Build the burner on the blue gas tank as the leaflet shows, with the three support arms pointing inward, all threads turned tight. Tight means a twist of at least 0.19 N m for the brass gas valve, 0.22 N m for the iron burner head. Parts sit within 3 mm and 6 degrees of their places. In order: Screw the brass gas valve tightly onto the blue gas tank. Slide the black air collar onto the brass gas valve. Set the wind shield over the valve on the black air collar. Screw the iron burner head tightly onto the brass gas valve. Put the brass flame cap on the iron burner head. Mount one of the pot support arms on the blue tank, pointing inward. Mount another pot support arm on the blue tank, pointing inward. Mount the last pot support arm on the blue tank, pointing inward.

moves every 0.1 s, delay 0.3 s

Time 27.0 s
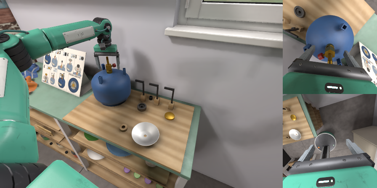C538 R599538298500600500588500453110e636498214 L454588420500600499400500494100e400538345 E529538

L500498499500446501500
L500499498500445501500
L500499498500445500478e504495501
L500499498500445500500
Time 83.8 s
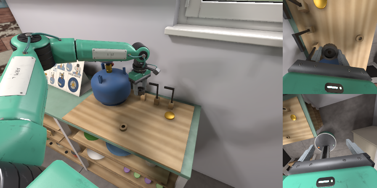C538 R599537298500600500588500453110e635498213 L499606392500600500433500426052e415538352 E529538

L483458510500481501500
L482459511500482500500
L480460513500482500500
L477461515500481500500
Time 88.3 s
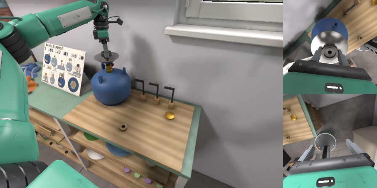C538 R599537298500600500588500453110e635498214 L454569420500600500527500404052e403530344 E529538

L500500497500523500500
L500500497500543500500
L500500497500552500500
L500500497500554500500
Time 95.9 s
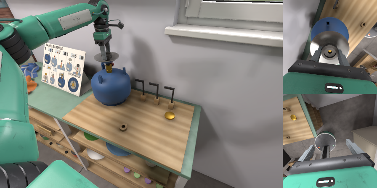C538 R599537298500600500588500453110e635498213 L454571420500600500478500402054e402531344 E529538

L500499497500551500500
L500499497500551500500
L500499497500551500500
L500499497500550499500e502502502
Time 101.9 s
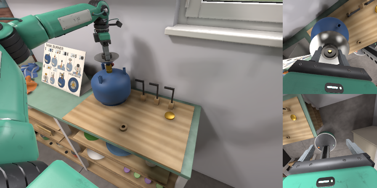C538 R599537298500600500588500453110e635498214 L454572420500600500540500409054e402530344 E529538

L500499498500551500500
L501499498500553500500
L501499498500553500500e503501502
L501499498500553500500
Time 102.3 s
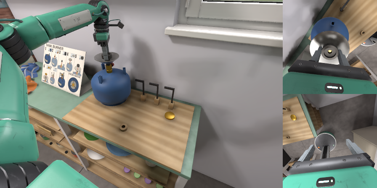C538 R599537298500600500588500453110e635498213 L454572420500600500501500400054e402531344 E529538

L501499498500553500500
L500499498500553500500
L500499497500553500500
L500499497500553500500e502501501
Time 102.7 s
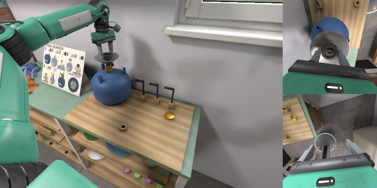C538 R599537298500600500588500453110e635498214 L454572420500600500430500429054e402533344 E529538

L500499497500553500500
L500499497500553500500
L500499497500553500500
L500499497500552500500
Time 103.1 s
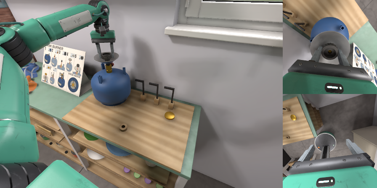C538 R599537298500600500588500453110e635498213 L454572420500600500400500499054e402534345 E529538

L500499498500553500500e502501501
L500499498500553500500
L500499498500553500500
L500499498500553500500
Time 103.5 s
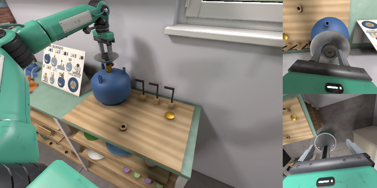C538 R599537298500600500588500453110e635498213 L454572420500600500429500570054e401535345 E529538

L500499498500552500500e502501501
L499499498500553500500
L499499498500553500500
L500499498500552500500
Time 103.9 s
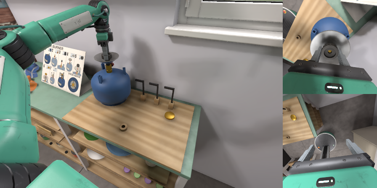C538 R599537298500600500588500453110e635498213 L454572420500600500500500600054e401536345 E529538

L500499498500552500500e503500502
L500499498500550500500
L500499498500532500500
hold
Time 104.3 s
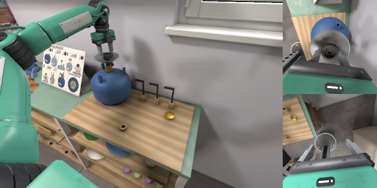C538 R599537298500600500588500453110e635498214 L454572420500600500570500572054e401537346 E529538

hold
hold
L500499499500500500510
hold
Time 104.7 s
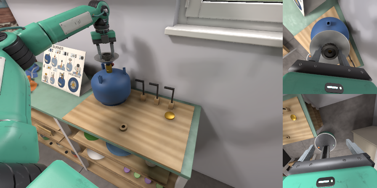C538 R599537298500600500588500453110e635498214 L454572420500600500592500540054e401537346 E529538

hold
L500498498
L500498498500488500500
L500498498500467500500
L501499499500453500500
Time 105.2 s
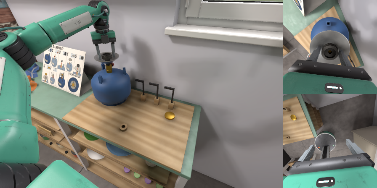C538 R599537298500600500588500453110e635498214 L454572420500600500592500540064e401537346 E529538

L501499499500448500500e503496500
L500499498500448500500
L500498498500447500500
L500499498500447500500
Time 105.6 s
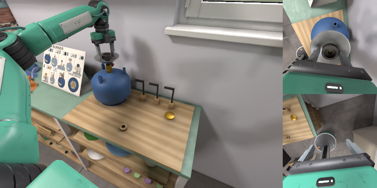C538 R599537298500600500588500453110e635498214 L454572420500600500568500574064e401538346 E529538

L500499499500447500500
L501499499500448500500e503495500
L501498498500448500500
L501498498500447500500
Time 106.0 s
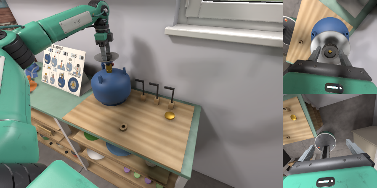C538 R599537298500600500588500453110e635498214 L454572420500600500495500600064e401536345 E529538

L500499498500447500500
L500499499500447501500
L500498499500448501500e504494500
L500498498500448500500
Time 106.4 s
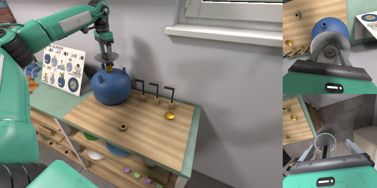C538 R599537298500600500588500453110e635498214 L454572420501600500426501568064e401535345 E529538

L500498498500447500500
L500499499500447500500
L500499499500448500500
L500499498500448500500e502496500
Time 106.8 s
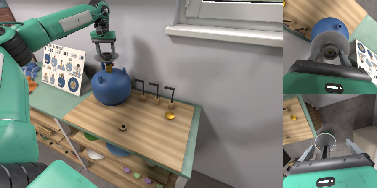C538 R599537298500600500588500453110e635498214 L454572420500600500400500496064e402534345 E529538

L500499498500447501500
L501498498500447501500
L500498499500448500500
L500498499500448500500e503495499
